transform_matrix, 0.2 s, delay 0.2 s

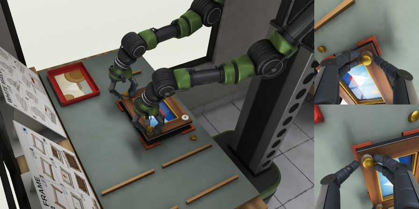R 621 -183 959, -13 2 -99, -98 14 14, 31, tips 0 -25 146, 12 23 147, -12 23 147. L 620 34 959, -12 7 -99, 85 -51 -14, 31, tips 0 25 146, 12 -23 146, -12 -24 146. Base. Camera 1028 716 1886, -38 -60 -71, -87 49 5
right matrix: -0.140 -0.981 -0.135 0.621 -0.990 0.139 0.015 -0.183 0.004 0.135 -0.991 0.959; gripper: 0.031; thumb: 0.000 -0.025 0.146; index: 0.012 0.023 0.147; middle: -0.012 0.023 0.147
left matrix: 0.517 0.847 -0.119 0.620 0.856 -0.512 0.071 0.034 -0.001 -0.139 -0.990 0.959; gripper: 0.031; thumb: 0.000 0.025 0.146; index: 0.012 -0.023 0.146; middle: -0.012 -0.024 0.146
base: 0.000 0.000 0.000

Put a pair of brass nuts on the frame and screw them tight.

right matrix: -0.166 -0.977 -0.137 0.620 -0.986 0.165 0.021 -0.183 0.002 0.138 -0.990 0.959; gripper: 0.016; thumb: 0.000 -0.016 0.146; index: 0.012 0.015 0.147; middle: -0.012 0.016 0.147
left matrix: 0.540 0.833 -0.118 0.619 0.842 -0.535 0.075 0.034 0.000 -0.140 -0.990 0.959; gripper: 0.020; thumb: 0.000 0.016 0.144; index: 0.012 -0.016 0.145; middle: -0.012 -0.017 0.145
